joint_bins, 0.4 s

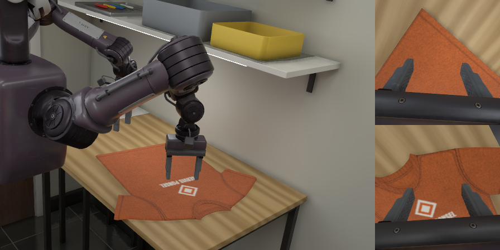R joints -30 133 27 123 -60 25 99, 412 -275 128, 0 0 -100, -78 62 0, 73. L joints 128 21 -128 100 -61 31 97, 491 106 138, 0 0 -100, 93 37 0, 73. Torso joints 650. Base. Camera -406 -981 722, 70 61 -37, 68 -72 10

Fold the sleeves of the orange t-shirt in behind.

119 127 118 131 140 114 93 155 113 133 127 130 131 112 80 155 128 128 128 128
